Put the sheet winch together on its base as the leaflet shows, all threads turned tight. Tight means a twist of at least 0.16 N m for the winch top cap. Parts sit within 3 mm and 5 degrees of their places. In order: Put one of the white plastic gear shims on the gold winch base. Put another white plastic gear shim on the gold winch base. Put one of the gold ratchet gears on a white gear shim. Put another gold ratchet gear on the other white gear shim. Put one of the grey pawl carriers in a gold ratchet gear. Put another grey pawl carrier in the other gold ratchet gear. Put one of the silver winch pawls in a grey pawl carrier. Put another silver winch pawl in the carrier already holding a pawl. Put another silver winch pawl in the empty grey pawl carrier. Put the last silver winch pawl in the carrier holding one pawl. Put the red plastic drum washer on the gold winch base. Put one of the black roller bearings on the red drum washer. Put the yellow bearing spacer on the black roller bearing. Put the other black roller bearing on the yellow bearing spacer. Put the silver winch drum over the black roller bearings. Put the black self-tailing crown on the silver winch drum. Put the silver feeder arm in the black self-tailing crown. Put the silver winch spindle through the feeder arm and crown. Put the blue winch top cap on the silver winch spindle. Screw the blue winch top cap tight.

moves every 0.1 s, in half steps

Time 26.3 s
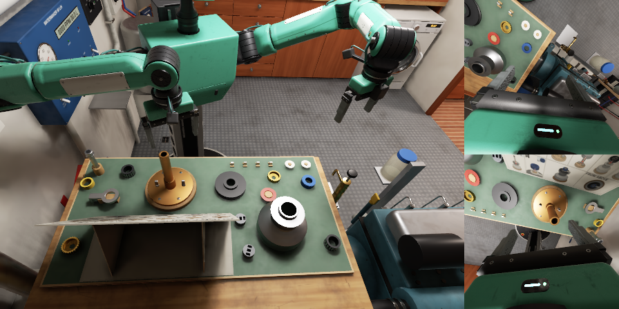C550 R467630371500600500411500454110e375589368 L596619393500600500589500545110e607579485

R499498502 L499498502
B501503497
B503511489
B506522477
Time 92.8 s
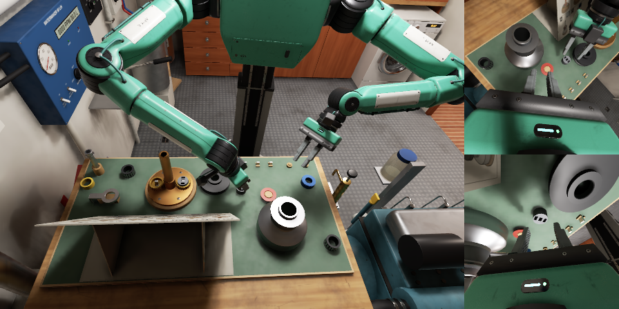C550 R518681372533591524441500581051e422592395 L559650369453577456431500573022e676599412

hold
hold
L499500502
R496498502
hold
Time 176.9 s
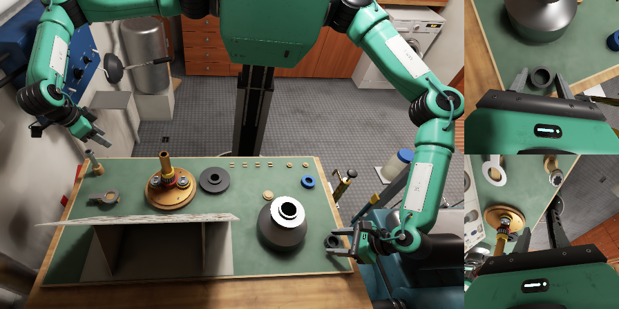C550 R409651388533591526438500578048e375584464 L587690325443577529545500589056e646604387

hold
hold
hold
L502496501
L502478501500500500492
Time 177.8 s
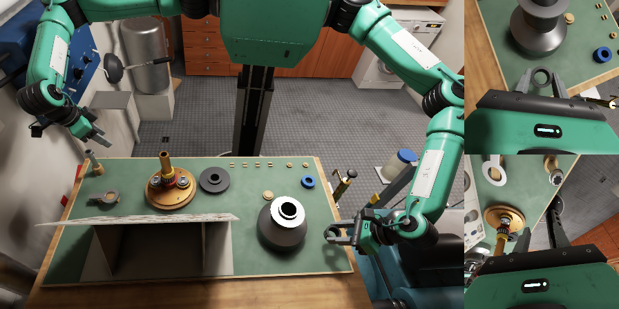C550 R409651388533591526438500578048e375584464 L581675327443577528545500590043e651596388

L446416525
L444418525
L445416524
L448416523
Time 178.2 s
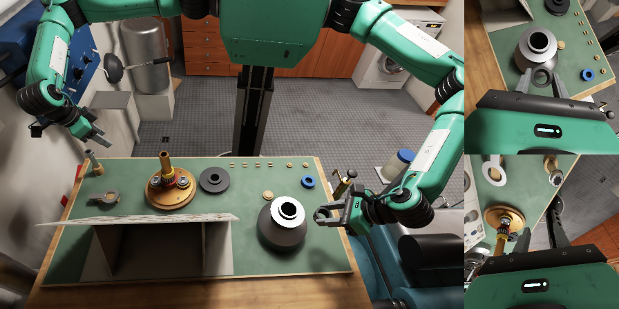C550 R409651388533591526438500578048e375584464 L569657332443577529545500589043e654587387

L445416524
L439420527e488464489
L435428528e480464483
Re501504496 L425442530e473470479
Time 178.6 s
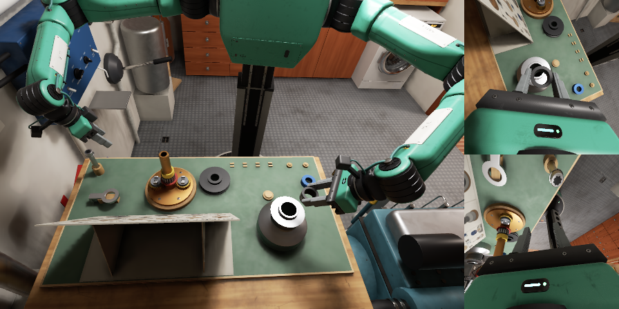C550 R409652388533591526438500578048e375584464 L555640337443577529545500590043e652578385

L414458534e464480477
Re501496493 L410472533
L407490536
L406494535
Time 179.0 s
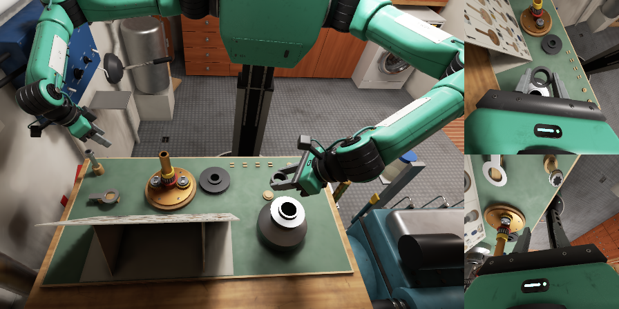C550 R409651388533591526438500578048e375583464 L534636344443577529545499589043e643573380

L409502537
L407498536
L407498536
L407498536
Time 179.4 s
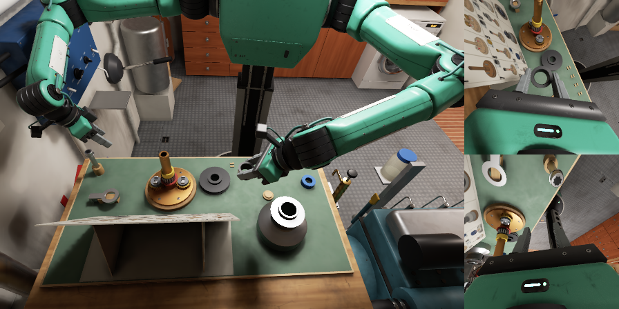C550 R409651388533591526438500578048e375584464 L512636352443577529545499589043e629574374

L407498536
L407498536e421496481
L406498535e415494484
L407500533
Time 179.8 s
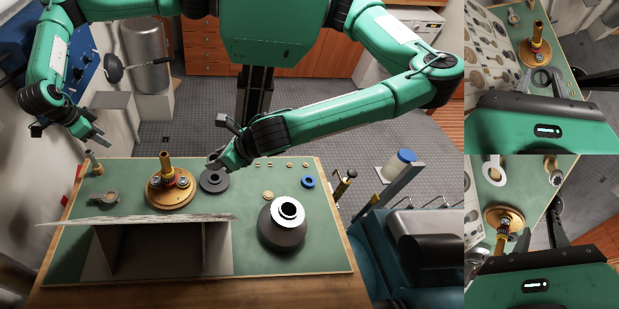C550 R409651388533591526438500578048e375584464 L491636359443577529545499589043e612573370

L407500533
L407502533
L404502533
L407504530
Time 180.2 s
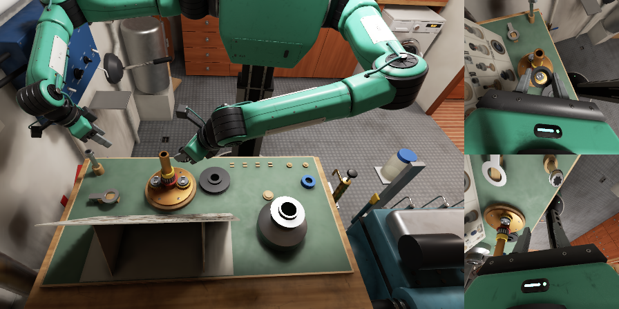C550 R409651388533591526438500578048e375584464 L469637366443577529545499589043e592574369

L413504530e411506510
L431502524
L454498516
L481498510
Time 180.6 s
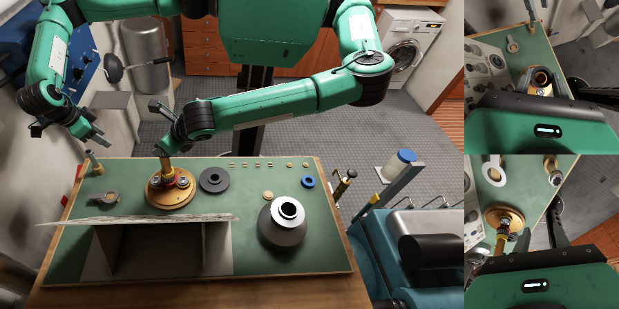C550 R409651388533591526438500578048e375583464 L455638370443577529545499589043e577575372

L499498504
hold
hold
hold
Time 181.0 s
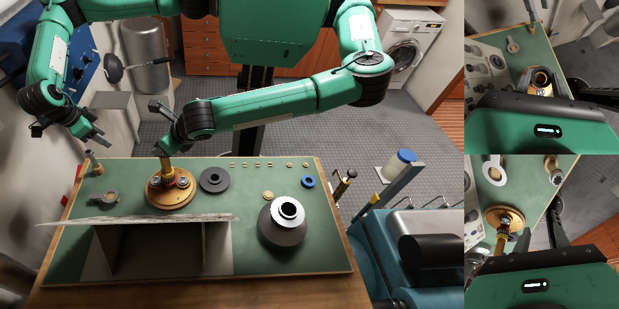C550 R409651388533591526438500578048e375583464 L455638370443577529545500589043e576575372

hold
L502496504
hold
hold
hold
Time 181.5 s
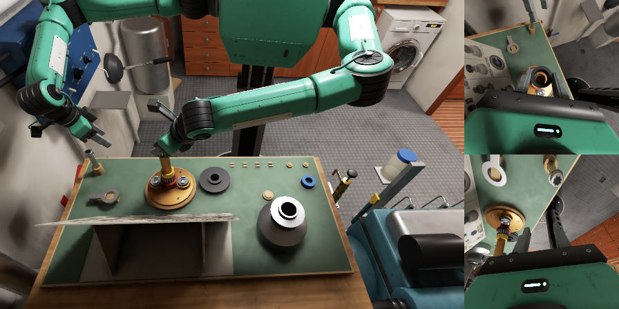C550 R409651388533591526438500578048e375583464 L455638371443577529545500589043e576575372

L505508504
L505518504
L505518504
L504516501
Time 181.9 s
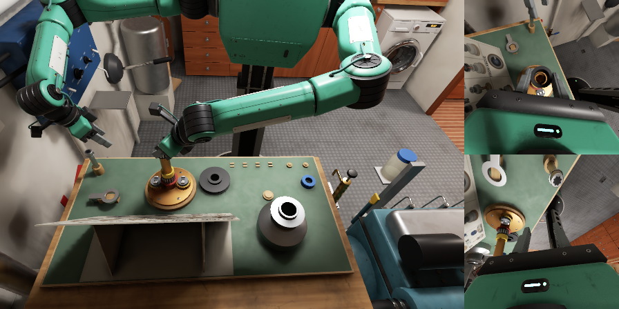C550 R409651388533591526438500578048e375583464 L455641371443577529545500589043e576577372

L503524503
L503536503
L503548503
L503554503
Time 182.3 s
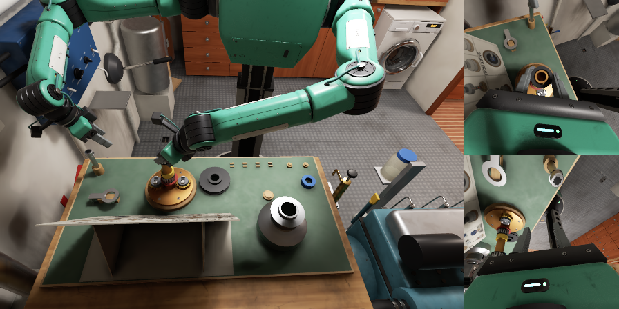C550 R409651388533591526438500578048e375583464 L455648371443577529545500589043e575582372

L503552503
L503544503
L503532503
L503522503
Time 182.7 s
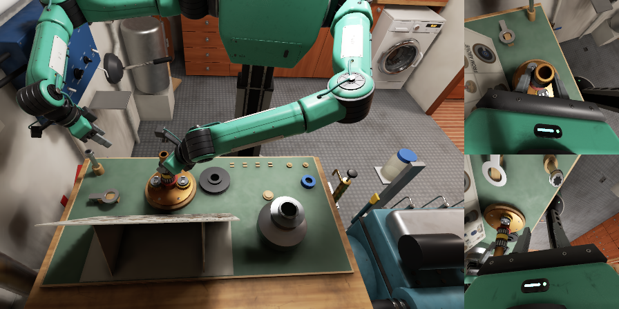C550 R409651388533591526438500578048e375583464 L455660371443577529545500589043e574589373

L503510503
hold
hold
L503500503500500500510
